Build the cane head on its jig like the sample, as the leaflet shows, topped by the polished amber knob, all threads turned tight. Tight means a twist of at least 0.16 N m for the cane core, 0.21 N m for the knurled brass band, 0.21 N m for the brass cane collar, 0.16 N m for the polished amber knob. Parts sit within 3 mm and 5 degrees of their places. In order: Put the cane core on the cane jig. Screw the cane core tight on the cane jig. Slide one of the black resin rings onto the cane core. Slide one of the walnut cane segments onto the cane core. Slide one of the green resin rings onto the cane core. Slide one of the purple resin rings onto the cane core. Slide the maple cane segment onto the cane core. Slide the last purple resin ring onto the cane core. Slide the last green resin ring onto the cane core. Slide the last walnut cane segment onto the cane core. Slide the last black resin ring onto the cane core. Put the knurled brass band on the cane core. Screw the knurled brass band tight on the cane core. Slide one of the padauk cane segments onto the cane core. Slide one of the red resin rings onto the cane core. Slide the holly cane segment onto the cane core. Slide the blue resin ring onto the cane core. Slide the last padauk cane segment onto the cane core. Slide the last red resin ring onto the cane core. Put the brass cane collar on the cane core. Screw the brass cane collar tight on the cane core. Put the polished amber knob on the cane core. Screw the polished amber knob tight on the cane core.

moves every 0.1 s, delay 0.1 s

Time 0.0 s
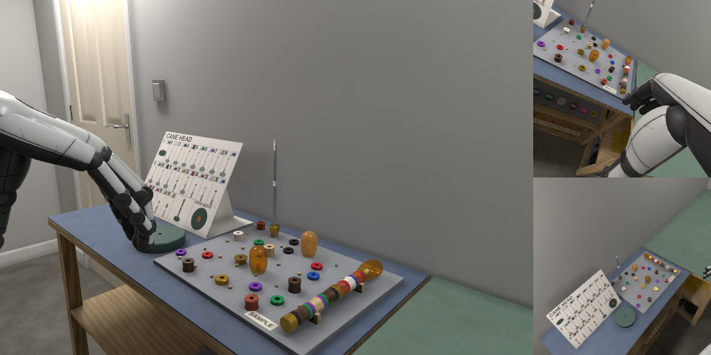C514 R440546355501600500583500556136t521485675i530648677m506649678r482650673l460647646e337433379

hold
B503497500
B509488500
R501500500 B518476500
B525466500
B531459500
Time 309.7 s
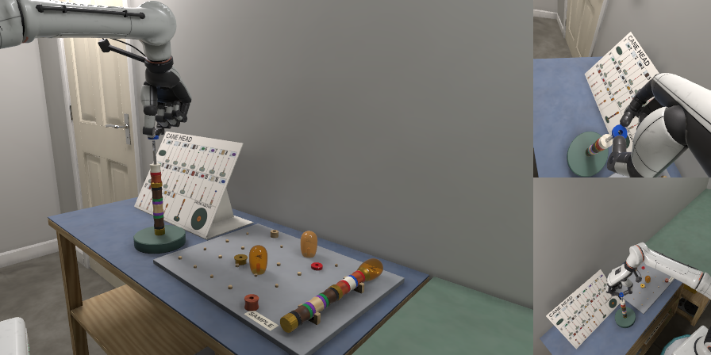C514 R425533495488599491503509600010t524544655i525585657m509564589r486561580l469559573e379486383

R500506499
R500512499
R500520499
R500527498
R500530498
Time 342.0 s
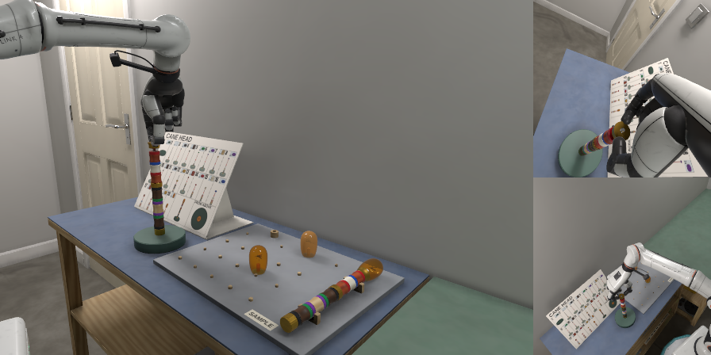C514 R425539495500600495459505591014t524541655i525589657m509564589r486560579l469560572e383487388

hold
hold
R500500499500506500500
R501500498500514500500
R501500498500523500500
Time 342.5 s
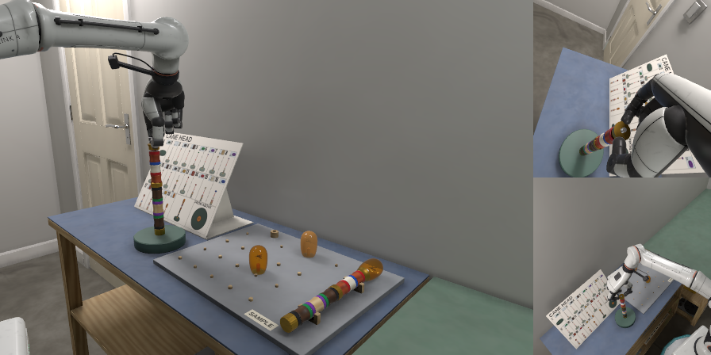C514 R425539495499600494465505594014t524541654i525589657m509564589r486560579l469560572e382487387

R501500498500530499500
R500500498500533499500
R500500498501532499500
R501500498501530498500
R500500498500529498500
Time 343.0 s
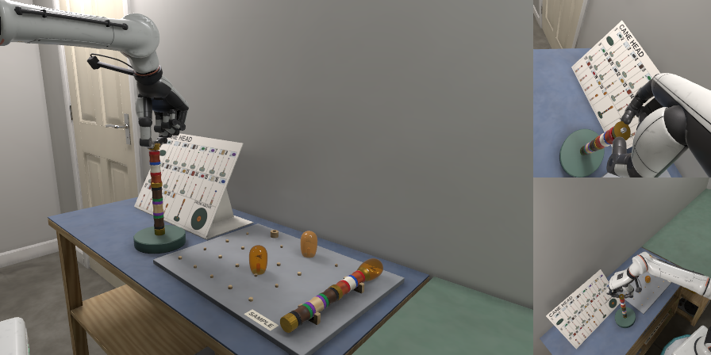C514 R425539494495600495521505598014t524541654i525589656m509564589r486560579l469560572e373485377

R500500498500530499500
R501499498500530499500
R500500498499531499500
R500500498499533498500
R500499498499538499500
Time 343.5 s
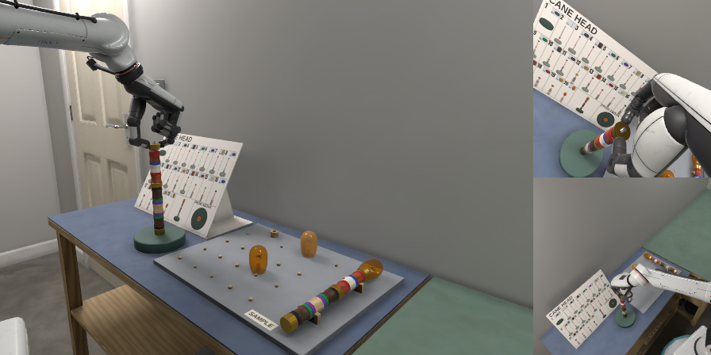C514 R425539494493600499572506569014t524541654i525589656m509564589r486560579l469560572e370485372

R500499498499541499500
R500499498498544499500
R500499498498546499500
R500499499498545500500
R500499499498541500500
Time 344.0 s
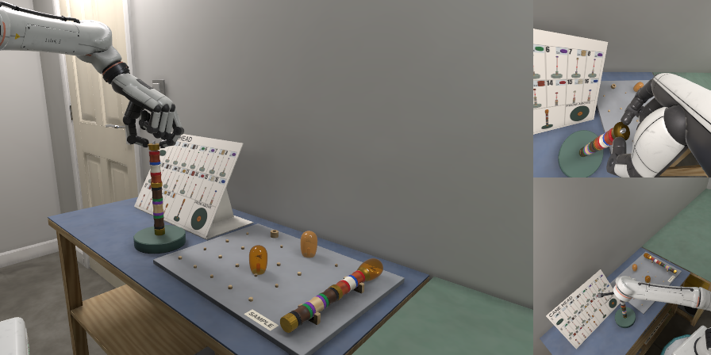C514 R425539493495600505600505494014t524541654i525588657m509564589r486560579l469560572e373486384

R500500499498533501500
R500501499498524501500
R500501499498513501500t502506498i501496498r499501500
Rt502503499i500498499m500499502r500500502l501499502
Rt502504499m500498505r500499504l501498503
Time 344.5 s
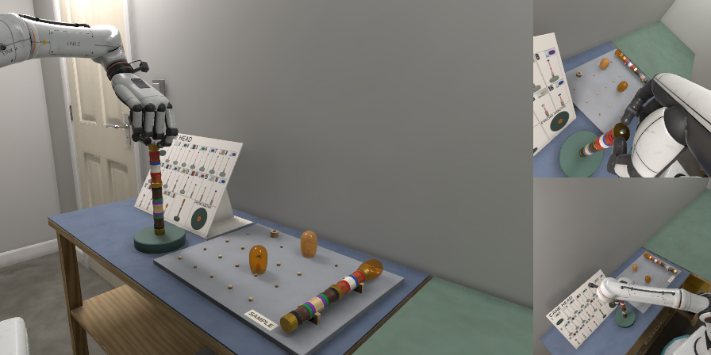C514 R424539494497600506586505450014t524541654i525588657m509564589r486560579l469560572e375490401

Rm500498505r500499504l501498504
Rt501503499i500498499
Rt500501500i500499500m500501499r500500499l500501499
Rt500499500i500501500m500501496r500501497l500501498
Rt500499500
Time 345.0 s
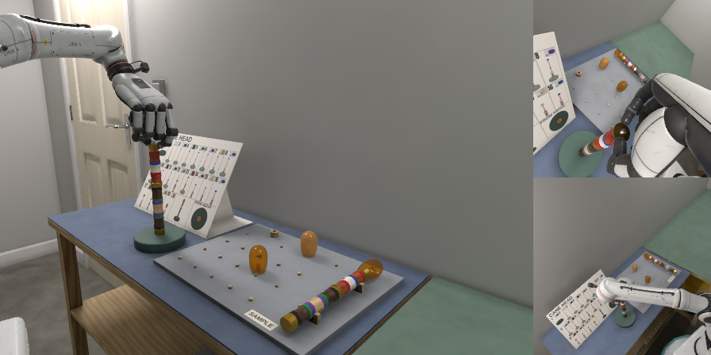C514 R424539493497600505587505450014t524541654i525589657m509563593r486559583l469558575e376491402

Rt500498500i500502500
Rt500497500i500503500l500500499
R500500499t500494501i499506500m500500502r500499501l500500501
R500500499500501500500t498489505i498511500m500499508r500498506l501497504
Rt496487514i497515511m500498510r500499506l501499504
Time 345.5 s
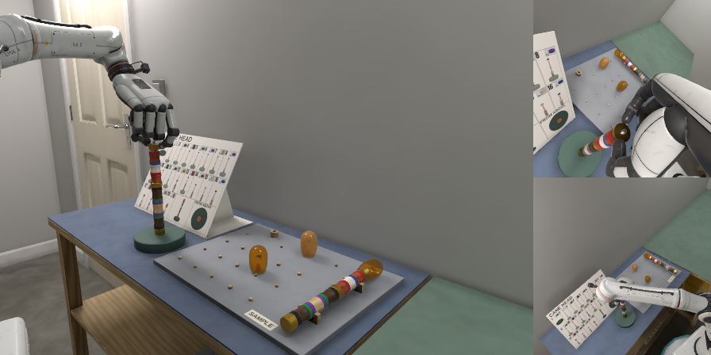C514 R424540494497600505586505450022t523536654i524594657m509563591r486559582l469559574e376491402

R500499499500500500500t497491516i498509512m500499510r500499504l502497505
Rt498497509m500500507r500500503l501498504
Rt499501502i500503504m500501505r500500503l501498504
Rt499500499r500500503
Rt500500499r500500503l500500502
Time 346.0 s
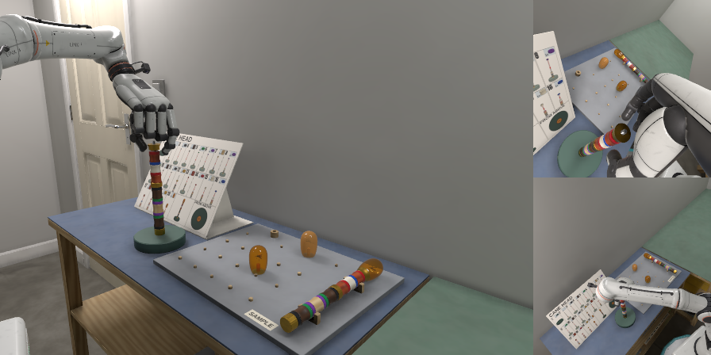C514 R425540494497600505586505450038t520526669i522608670m509562604r486558589l470555581e376491403

Rt502499500r500500503l500500502
Rt502498501
R499499497r500499502l500501502
R495498491
R491497485
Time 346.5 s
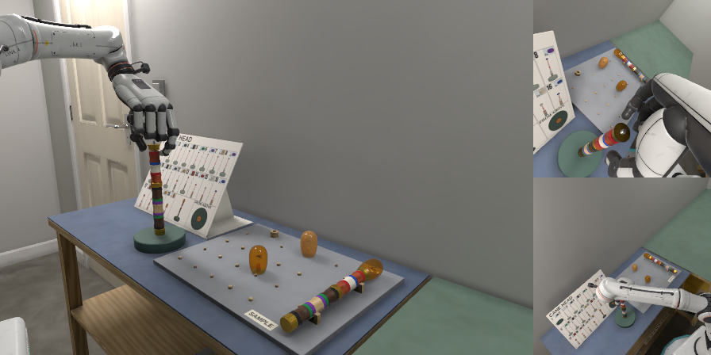C514 R424540493497600504586505450041t521524670i522609671m509562605r486557593l469555584e376491402

R489496481
R489496481
R493497487
hold
hold
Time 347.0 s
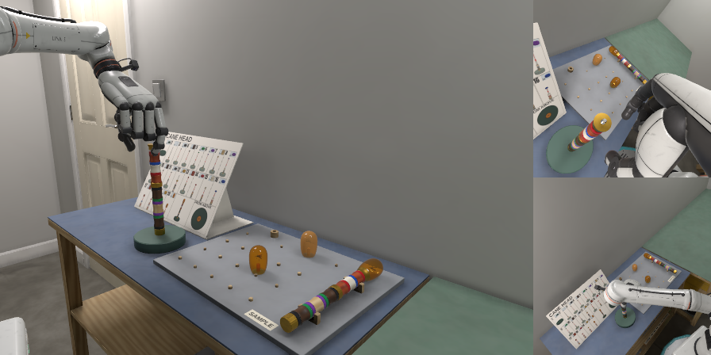C514 R420538485497600505586505450041t521524670i522609671m509562605r486557594l469556585e373488393

hold
Rt500497502i500505503m499499505
Rt502485506i503517507m498505528
Rt500473507i505530507m498535559
Rt496472504i507528504m500569563
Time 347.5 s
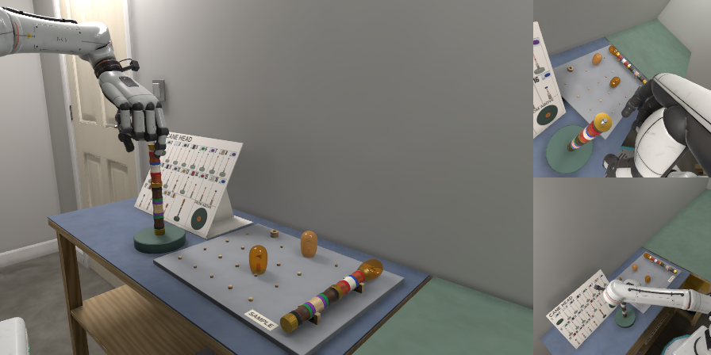C514 R420538485497600505586505450057t522514674i523622676m508563623r486557594l469556585e373488394

Rt500479501i509520500m501579542
Rt503486498m502547513
Rt502493499i505504499m501525501
hold
hold
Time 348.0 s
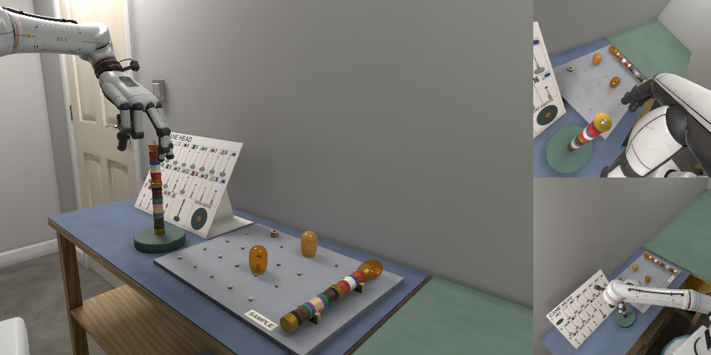C514 R420538485497600505586505450136t522484675i534649677m509645678r486557594l469556585e373488394

R503499498500492500500t499507501i500494501m500495500
R506499496500482500500t500513501i500488501m500488500
R510499495500472500500t500515501i500488501m500488500
R513499496501464500500t500512500i500489500m500488500
R514499500501459500500t499512500i500489500m500488500
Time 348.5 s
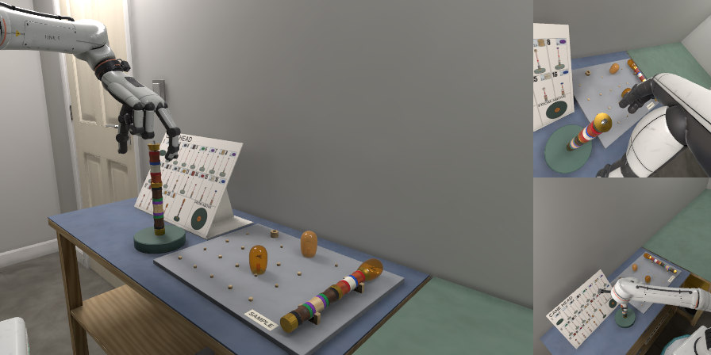C514 R423539484495600502598505480116t522499677i534636678m509637678r486557594l469556585e372486386

R513498504501458500500t500513500i500490500m500488500
R511497507502458499500t500513500i500489500m500488500
R509496509503458499500t500511500i500489500m500488500
R505495509503461499500t500510500i500489500m500488500
R503496510503464499500t500509500i500489500m500488500
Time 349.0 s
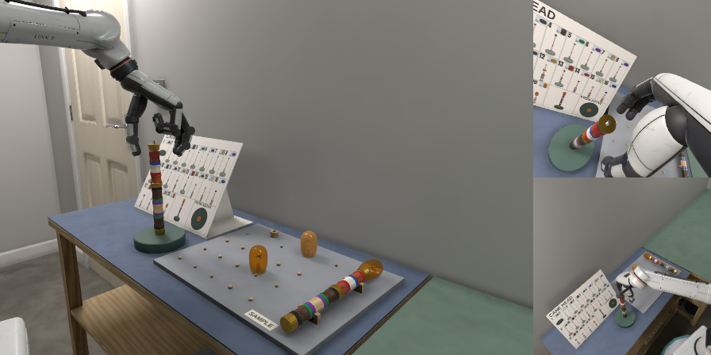C514 R429538488495600497582506557080t521517677i534618678m509618678r486557594l469556585e370485372

R500496509503467499500t500509500i500488500m500488500
R498496507503469499500t500509500i500488500m500488500
R497496506503470499500t500509500i500488500m500490500
R497497505503471500500t500508500i500494500m500495500
R496497504503470501500t500500499
